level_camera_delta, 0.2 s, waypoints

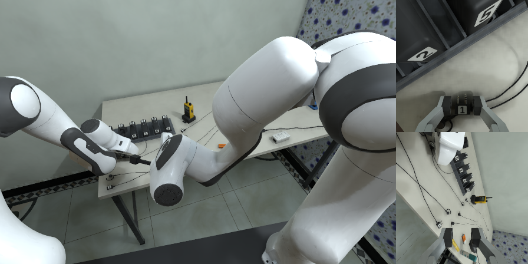R -136 564 469, -23 48 84, 19 -83 53, 26. L -379 738 638, 9 93 35, 97 0 -23, 30. Camera 760, 0 68 73, 100 0 0

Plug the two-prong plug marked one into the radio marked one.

R500500500 L500504502500499500500
